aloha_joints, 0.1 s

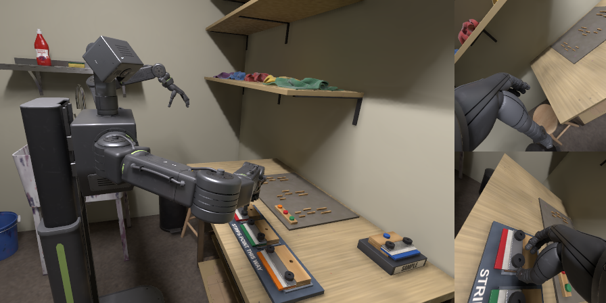R joints 88 58 -101 108 92 -42 -12, 501 -161 79, 0 0 -100, 52 86 0, 35, tips 13 15 104, 20 63 105, 6 63 105, -9 34 55, -18 33 50. L joints 39 119 -16 109 114 -69 10, 379 449 372, 0 0 -100, -100 0 0, 81, tips 13 10 103, 18 -89 104, 3 -90 105, -11 -90 102, -24 -88 86. Torso joints 671. Base. Camera 95 -868 559, 39 87 -31, 92 -39 6
[0.685, 2.074, -0.287, 1.909, 1.997, -1.205, 0.175, 1.00, 0.013, 0.010, 0.103, 0.018, -0.089, 0.104, 0.003, -0.090, 0.105, -0.011, -0.090, 0.102, -0.024, -0.088, 0.086, 1.532, 1.004, -1.760, 1.881, 1.605, -0.730, -0.204, 0.44, 0.013, 0.015, 0.104, 0.020, 0.063, 0.105, 0.006, 0.063, 0.105, -0.009, 0.034, 0.055, -0.018, 0.033, 0.050, 0.671, 0.000, 0.000, 0.000]

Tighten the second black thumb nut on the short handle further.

[0.686, 2.075, -0.287, 1.910, 1.997, -1.205, 0.175, 1.00, 0.013, 0.010, 0.103, 0.018, -0.089, 0.104, 0.003, -0.090, 0.105, -0.011, -0.090, 0.102, -0.024, -0.088, 0.086, 1.516, 0.983, -1.763, 1.870, 1.599, -0.719, -0.214, 0.44, 0.013, 0.015, 0.104, 0.020, 0.063, 0.105, 0.006, 0.064, 0.105, -0.009, 0.034, 0.055, -0.017, 0.033, 0.049, 0.671, 0.000, 0.000, 0.000]
